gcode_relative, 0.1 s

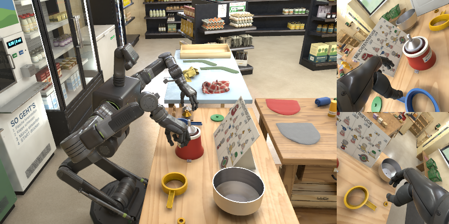R 459 -361 301, 0 0 -100, 99 17 0, 26, tips 15 26 124, 24 67 126, 6 67 125, -10 40 66, -21 39 60. L 402 172 195, 6 -5 -100, -84 54 -8, 79, tips 15 0 124, 24 -93 125, 7 -94 125, -10 -41 66, -22 -39 60. Base. Camera 678 -1235 922, -24 85 -47, 97 25 -4

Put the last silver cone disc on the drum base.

T1 G91 G1 X-0.2 Y0.4 Z0.2 A0.0 B0.0 C0.0 S26.0
T2 G91 G1 X-4.2 Y22.8 Z-7.0 A0.3 B0.4 C0.9 S78.5
